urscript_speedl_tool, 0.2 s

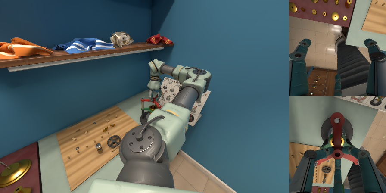R 67 414 628, 0 100 -3, 44 -3 -90, 25, tips 0 -20 146, 18 10 146, -18 11 146. L -423 309 -20, 0 100 0, 10 0 99, 142, tips 0 82 147, 71 -41 147, -71 -41 147. Base. Head -84 32. Camera 634, 0 53 85, 100 0 0

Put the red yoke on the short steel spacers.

speedl(in_tool([0.002, -0.004, 0.015, -0.03, -0.05, -0.05]), a=5) # right
rq_move(236) # right
set_thumb([0.000, -0.052, 0.030]) # right
set_index([0.070, 0.043, 0.046]) # right
set_middle([-0.072, 0.040, 0.050]) # right
speedl(in_tool([0.000, 0.000, 0.000, 0.00, 0.00, 0.00]), a=5) # left
rq_move(0) # left
set_thumb([0.000, 0.000, 0.000]) # left
set_index([0.000, 0.000, 0.000]) # left
set_middle([0.000, 0.000, 0.000]) # left
set_base([0.000, 0.000, 0.00])
set_head([0.00, 0.00])
